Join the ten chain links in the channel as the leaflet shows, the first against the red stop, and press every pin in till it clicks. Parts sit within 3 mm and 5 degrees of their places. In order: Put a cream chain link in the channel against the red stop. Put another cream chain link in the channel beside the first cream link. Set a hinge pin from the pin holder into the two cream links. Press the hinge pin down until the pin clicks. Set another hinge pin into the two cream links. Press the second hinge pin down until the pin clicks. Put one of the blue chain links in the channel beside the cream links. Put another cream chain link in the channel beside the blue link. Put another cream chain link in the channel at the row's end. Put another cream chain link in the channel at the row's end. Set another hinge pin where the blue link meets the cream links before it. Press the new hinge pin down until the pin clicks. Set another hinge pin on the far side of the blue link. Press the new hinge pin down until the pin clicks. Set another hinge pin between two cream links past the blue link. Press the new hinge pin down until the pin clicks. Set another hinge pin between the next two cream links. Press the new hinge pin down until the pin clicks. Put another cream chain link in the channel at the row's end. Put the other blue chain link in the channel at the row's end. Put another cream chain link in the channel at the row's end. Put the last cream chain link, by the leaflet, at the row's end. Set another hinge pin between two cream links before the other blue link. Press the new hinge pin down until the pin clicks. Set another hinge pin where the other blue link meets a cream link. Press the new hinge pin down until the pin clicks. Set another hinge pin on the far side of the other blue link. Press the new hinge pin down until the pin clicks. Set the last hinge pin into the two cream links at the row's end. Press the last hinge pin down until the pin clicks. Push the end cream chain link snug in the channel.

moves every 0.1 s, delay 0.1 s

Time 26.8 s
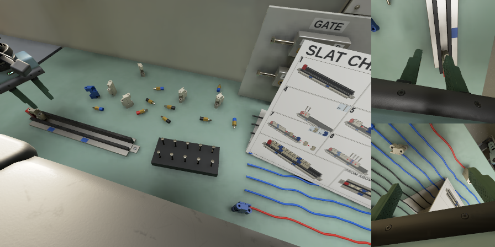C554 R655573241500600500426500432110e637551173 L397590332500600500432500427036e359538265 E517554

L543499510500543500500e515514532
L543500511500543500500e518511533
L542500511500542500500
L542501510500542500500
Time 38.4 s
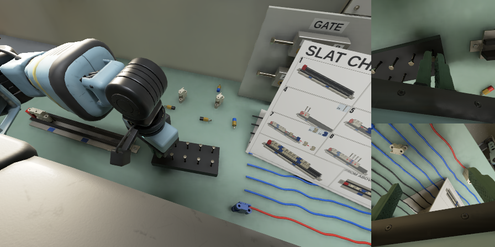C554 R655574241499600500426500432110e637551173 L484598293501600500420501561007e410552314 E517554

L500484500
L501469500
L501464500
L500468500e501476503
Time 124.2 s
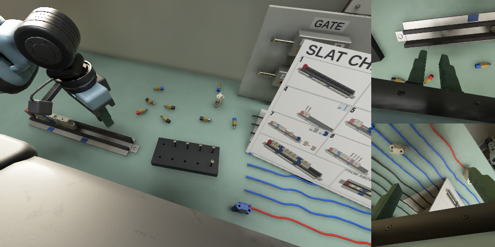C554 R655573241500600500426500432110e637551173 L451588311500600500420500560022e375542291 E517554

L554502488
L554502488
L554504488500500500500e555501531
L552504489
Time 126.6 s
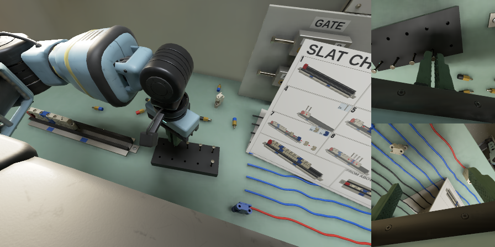C554 R655573240499600500426500432110e637551173 L494596301500600500421500561007e419548317 E517554

L500464499e502478501
L500468499e501479501
L500481500
L500494500
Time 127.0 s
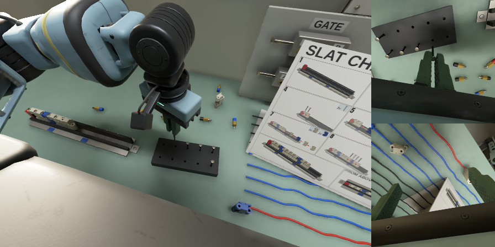C554 R655573240499600500426500432110e637551173 L494582302500600501421500561007e420540318 E517554

hold
hold
L482498504
L464495508
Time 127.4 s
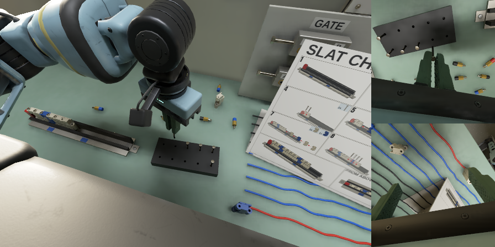C554 R655573240499600500426500432110e637551173 L493581302500600501421500561007e420539318 E517554

L454494510499499499500
L451496510
L450497510
L449497510
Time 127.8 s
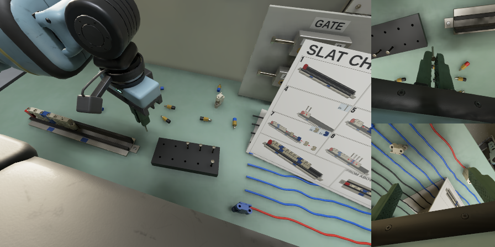C554 R655573240499600500426500432110e637551173 L473579306501600500420501561007e401540311 E517554

L449497511e452498466
L449498511e456496463
L450499511
L450500511
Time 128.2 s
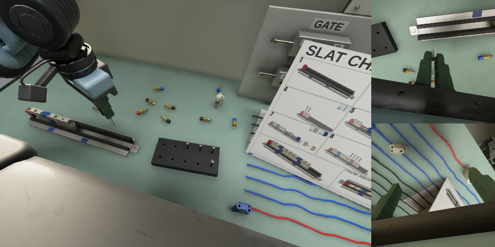C554 R655573241499600500426500432110e637551173 L451579311501600500420501561007e380540296 E517554

L449501511
L449502511
L450503511500500500500
L451504510
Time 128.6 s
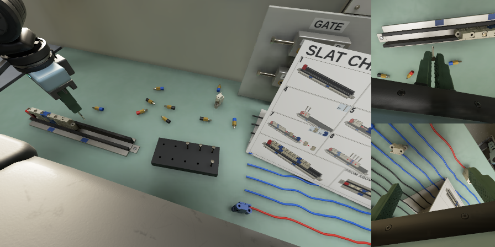C554 R655573241499600500426500432110e637551173 L429579316500600500420500561007e366540279 E517554

L457505509
L465505507
L480503504
hold
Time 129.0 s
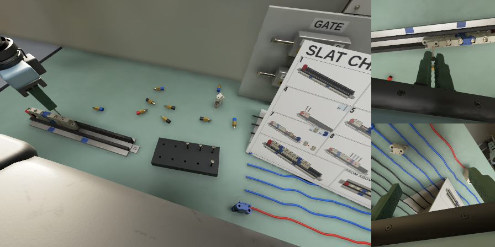C554 R655573241499600500426500432110e637551173 L412581319500600500420500561007e359539265 E517554

L500500501
hold
hold
hold
L500505500
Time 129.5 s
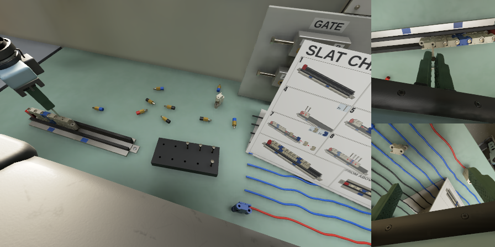C554 R655573241499600500426500432110e637551173 L411581319500600500421500561007e359539264 E517554

L500509500
L500508500500499501500
L500506501
L501505501500500500500
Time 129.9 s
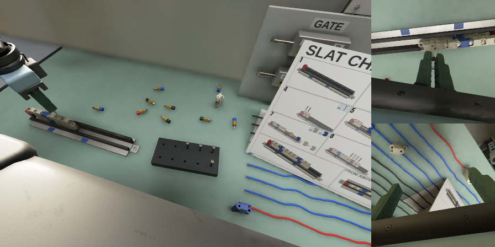C554 R655573241499600500426500432110e637551173 L411584319500600500420500560007e359539264 E517554

L500505500
hold
hold
hold
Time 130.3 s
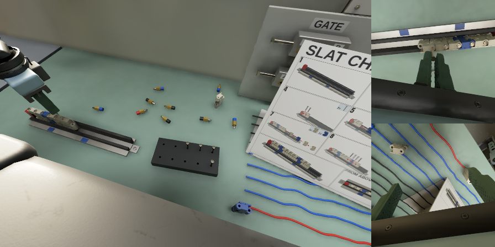C554 R655573241499600500426500432110e637551173 L411586319500600500420500560007e359539264 E517554

L500510500
L500518500
L500515500
L500508500500500500510
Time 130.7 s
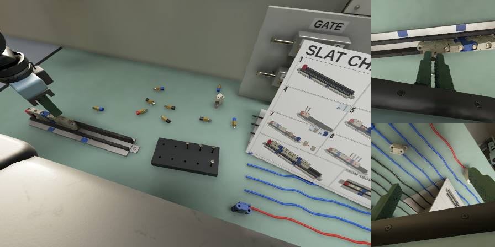C554 R655573241499600500426500432110e637551173 L411589320500600500420500560007e359539264 E517554

L500504500500500500509
L500503501
hold
L500499500
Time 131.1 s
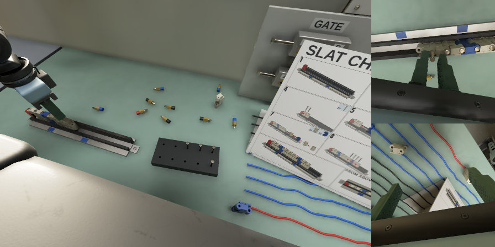C554 R655573241499600500426500432110e637551173 L411591320500600500420500560016e359539263 E517554

L500494499
L501489499
L501491499499500499500
hold
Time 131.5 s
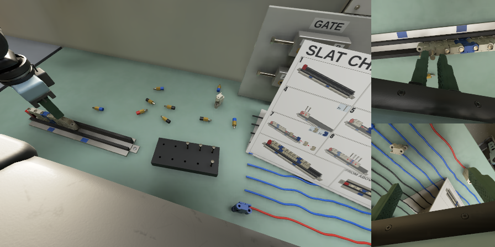C554 R655573241499600500426500432110e637551173 L411589319500600500420500560016e359539264 E517554

L500499500500500500500
hold
L500500500500500500484
hold
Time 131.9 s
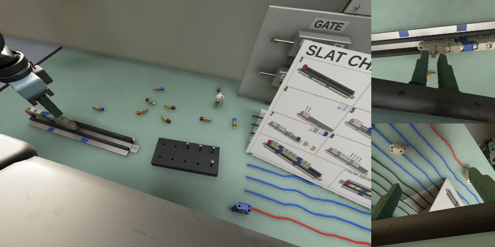C554 R655573241499600500426500432110e637551173 L412588319500600500420500560016e359539264 E517554

hold
hold
L500503500
L500508500
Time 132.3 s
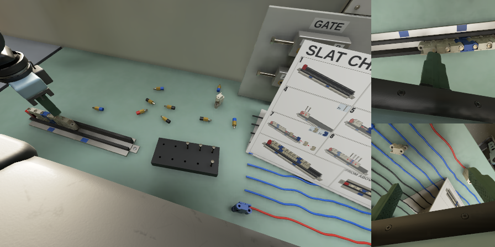C554 R655573241499600500426500432110e637551173 L412588319500600499420501560000e359539264 E517554

L499512500
L499514500
L499518500
L500518501
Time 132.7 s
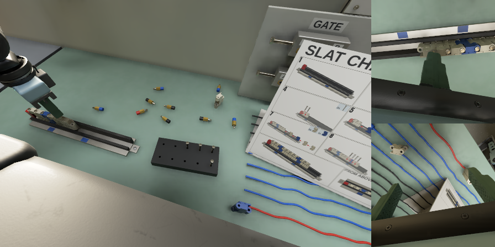C554 R655574241499600500426500432110e637551173 L411591319500600500420501560000e358539264 E517554

L500514500
L500509500
hold
hold
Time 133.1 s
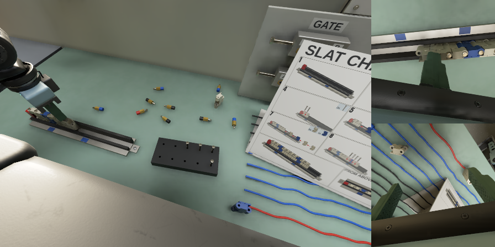C554 R655574241499600500426500432110e636551173 L411594320500600500420500560000e358539264 E517554

L500495500
L503484501
L518481504500501500500
L535487508500502500536
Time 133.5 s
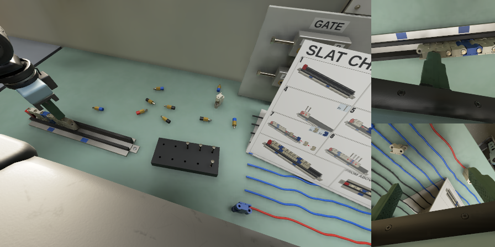C554 R655573240499600500426500432110e637551173 L412591319500600499420501560000e359539264 E517554

L547494511500502500500e520505544
L551498512500502500500
L552498512500502501500
L552500512500502500500
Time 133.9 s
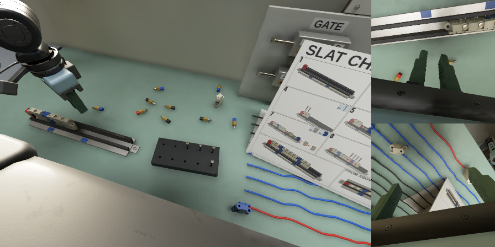C554 R655573241500600500426500432110e637551173 L430588324500600499422501563028e367541281 E517554

L552500512501503500500
L552501512500503500500
L552501512500502500500e541501535
L552501512500502500500
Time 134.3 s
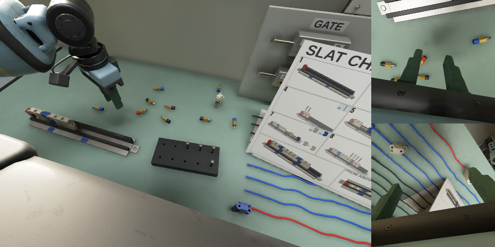C554 R655573241500600500426500432110e637551173 L453588329500600499424500565036e383544300 E517554

L552500512501503499500
L552501512
L552501512500502500500
L553501511500502500500
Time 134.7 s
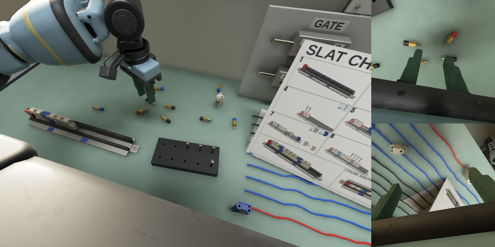C554 R655573240500600500426500432110e637551173 L476588334500600499426501568036e403544312 E517554

L552501512501503500500e550497514
L551501512e550496510
L551501512500502499500e551497507
L552503511500503499500e551499503
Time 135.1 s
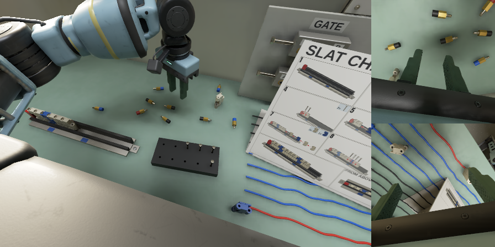C554 R655573241500600500426500432110e637551173 L499589340499600499429500570036e426544319 E517554

L552503512e554498500
L551503512501502500500e553497495
L545504510501502500500e551496493
L536503509501502499500
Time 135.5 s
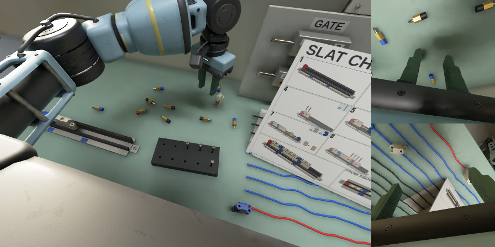C554 R655573240500600500426500432110e637551173 L521590345500600499431501572036e449543319 E517554

L520502506
hold
L500500501
hold
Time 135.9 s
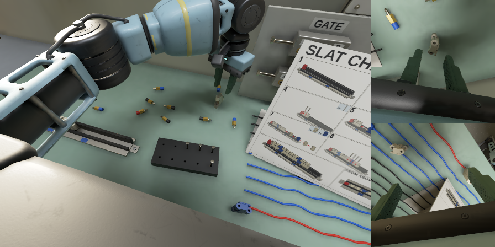C554 R655573241499600500426500432110e637551173 L531591347500600499432501574036e461542317 E517554

L500502500
L500510501500501500500
L500518501500503500500
L500521501
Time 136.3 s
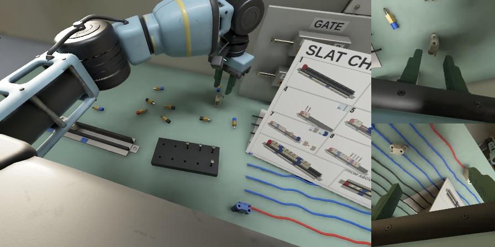C554 R655573241499600500426500432110e637551173 L531592347500600500433500574036e461543317 E517554

L500518501
L500512500
L500507500
hold
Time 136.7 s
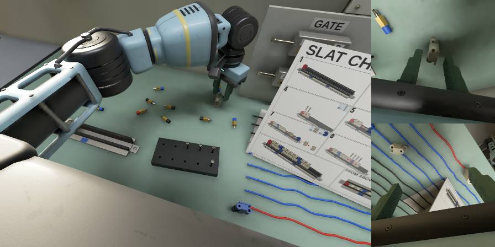C554 R655573240499600500426500432110e637551173 L531600347500600500434501575036e461547316 E517554

hold
L500500500501500500464
hold
hold
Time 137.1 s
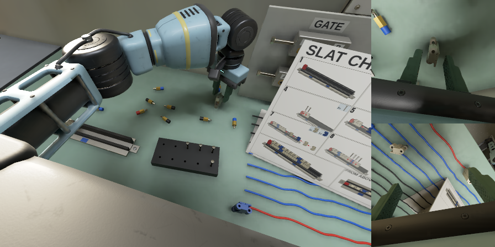C554 R655573241499600500426500432110e637551173 L531601347500600500434500576034e461547316 E517554

hold
hold
hold
L500496500
L500481500
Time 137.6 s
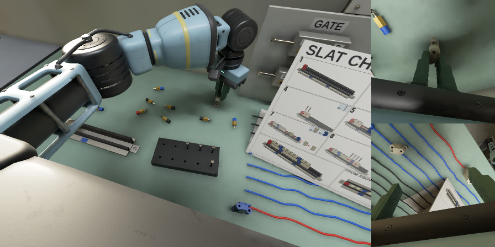C554 R655573241499600500426500432110e637551173 L531601347500600500434500575013e461547316 E517554

L500464499
L500458499
L500461499e505477500
L500477500
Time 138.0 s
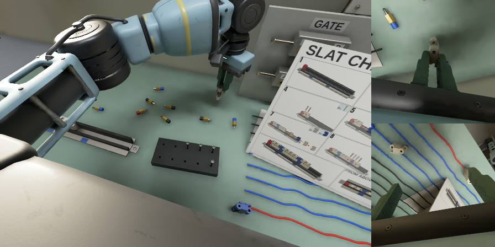C554 R655573241499600500426500432110e637551173 L531588347501600501434500575013e461541317 E517554

hold
hold
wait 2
L501500499
hold
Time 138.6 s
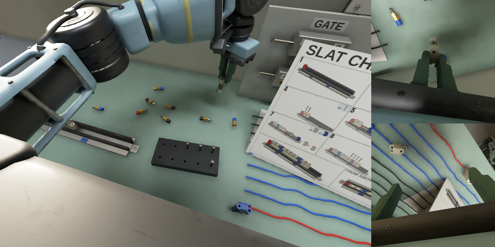C554 R655573240499600500426500432110e637551173 L531582347500600501434500575013e461537316 E517554

hold
hold
L482498494499503500500
L464496488499506500500
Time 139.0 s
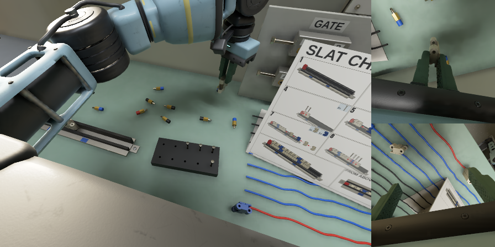C554 R655573240499600500426500432110e637551173 L531582347500600500435500576013e461537316 E517554

L452495486500508500500
L449496484500508501500e444501505
L448496482499508501500
L448497482499508501500
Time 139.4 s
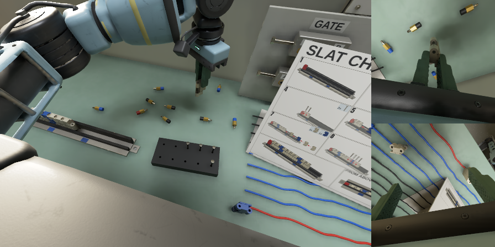C554 R655573241499600500426500432110e637551173 L511580340500600501444499583013e441539320 E517554

L448498483499508500500
L448498483499509500500
L447499482499509501500
L448500482499508501500e448500483
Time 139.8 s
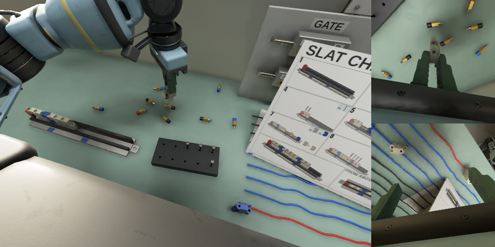C554 R655573241499600500426500432110e637551173 L488579332500600501455500589013e417541317 E517554

L448501482499508501500e448499479
L448501483499508500500
L448502483499508500500
L448503482500509501500
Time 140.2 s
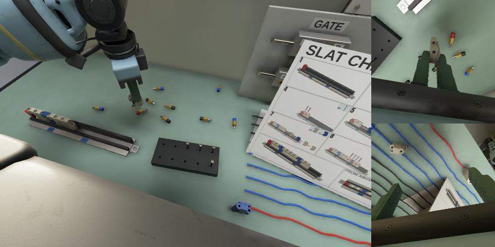C554 R655573241499600500426500432110e637551173 L466580325500600500466500594013e396541308 E517554

L448504482500509501500
L448504482499508500500
L449505483499508500500
L450506484500508500500
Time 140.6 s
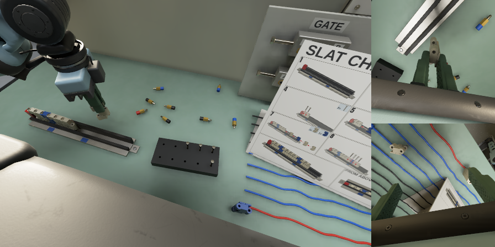C554 R655573241499600500426500432110e637551173 L443581317500600500478500598013e375542292 E517554

L456506485500507500500
L464505487499505501500
L480503493499503501500
L494501498500501500500
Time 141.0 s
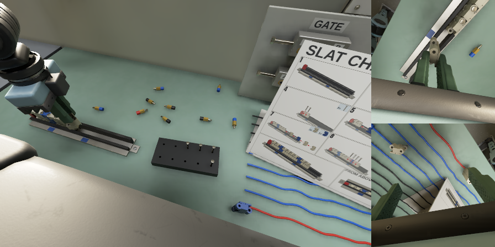C554 R655573241499600500426500432110e637551173 L426584311499600500487500599013e362540272 E517554

hold
L500500500
L500501501500502500500
L500503504500510500500
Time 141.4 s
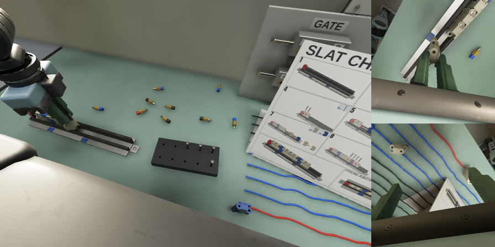C554 R655573241499600500426500432110e637551173 L425584311500600500488500599013e361540270 E517554

L501506507500520500500
L502507509500526500500
L502509509500526500500
L501516506500518500500
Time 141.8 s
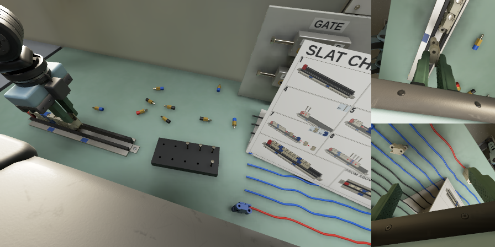C554 R655573241499600500426500432110e637551173 L426586314499600500519500598013e362540272 E517554

L500522503501509500500
L500519502
L500513503
L501514502
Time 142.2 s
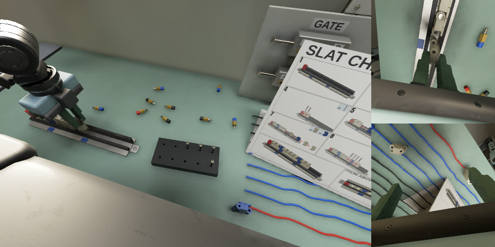C554 R655573241499600500426500432110e637551173 L426594315499600500532500595013e362542272 E517554

L500516502
L498511502
L496503503
L493503504
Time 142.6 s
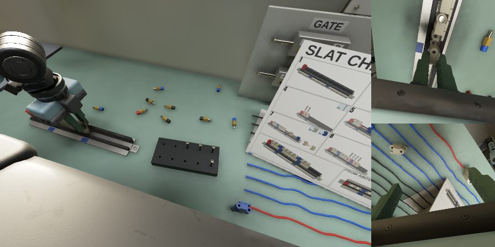C554 R655573241499600500426500432110e637551173 L426598315500600500532500595013e362542273 E517554

L490503505
L488503506
L488503506
hold
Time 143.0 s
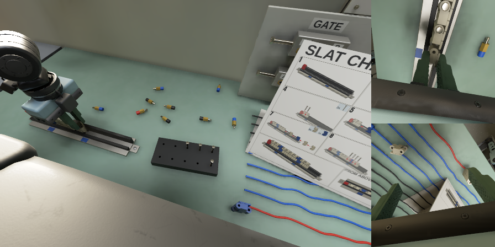C554 R655573241499600500426500432110e637551173 L422598317500600500532500595013e361542271 E517554

L496503503
hold
hold
L498503502500500500513
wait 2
